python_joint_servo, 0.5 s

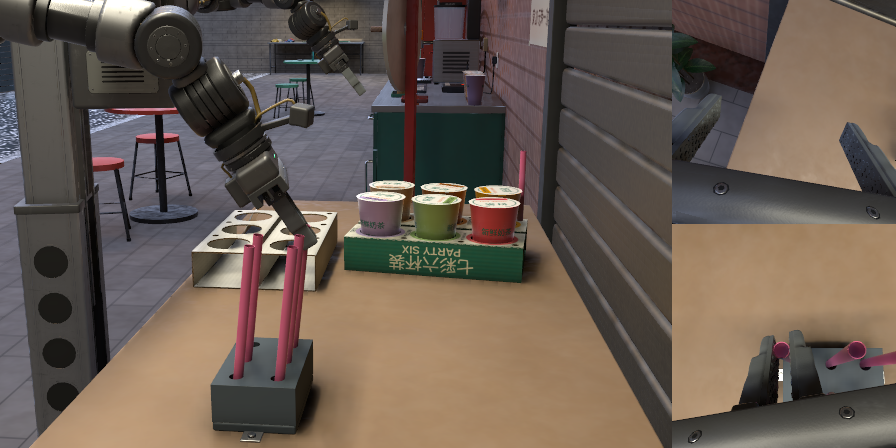R joints 90 115 -104 118 -45 -6 -90, 320 -619 208, 54 1 -84, -2 -100 -3, 11. L joints 114 76 -113 121 -57 -18 -55, 533 450 307, 61 -5 -79, -9 -100 -1, 104. Torso joints 783. Base. Camera 252 -1611 469, 10 97 -24, 99 -11 0
right.servo_j([1.576, 2.006, -1.818, 2.064, -0.780, -0.112, -1.564])
right.gripper.move(0.011)
left.servo_j([1.993, 1.326, -1.976, 2.107, -0.998, -0.322, -0.961])
left.gripper.move(0.104)
torso.move(0.783)
base.move(0.000, 0.000, 0.000)

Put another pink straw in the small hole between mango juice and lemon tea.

right.servo_j([1.541, 2.008, -1.619, 2.102, -0.928, -0.065, -1.482])
right.gripper.move(0.008)
left.servo_j([1.993, 1.326, -1.976, 2.106, -0.997, -0.321, -0.962])
